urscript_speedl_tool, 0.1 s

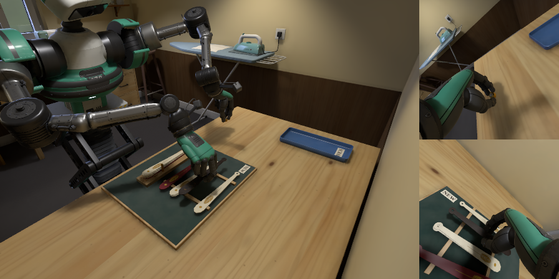R -23 448 534, -2 100 -1, 81 1 -59, 16, tips 16 30 125, 24 62 126, 6 61 125, -10 41 62, -21 39 56. L 59 422 855, 1 100 1, -51 2 -86, 11, tips 15 -33 124, 24 -59 125, 7 -58 125, -10 -41 61, -21 -40 56. Base. Camera 508, 0 52 85, 100 1 0

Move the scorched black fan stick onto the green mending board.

speedl(in_tool([0.000, 0.012, 0.080, 0.00, 0.00, 0.00]), a=5) # right
rq_move(251) # right
set_thumb([0.000, 0.000, 0.000]) # right
set_index([0.000, 0.000, 0.000]) # right
set_middle([0.000, 0.000, 0.000]) # right
set_ring([0.000, 0.000, 0.000]) # right
set_little([0.000, 0.000, 0.000]) # right
speedl(in_tool([0.000, 0.000, 0.000, 0.00, 0.00, 0.00]), a=5) # left
rq_move(255) # left
set_thumb([0.000, 0.000, 0.000]) # left
set_index([0.000, 0.000, 0.000]) # left
set_middle([0.000, 0.000, 0.000]) # left
set_ring([0.000, 0.000, 0.000]) # left
set_little([0.000, 0.000, 0.000]) # left
set_base([0.000, 0.000, 0.00])
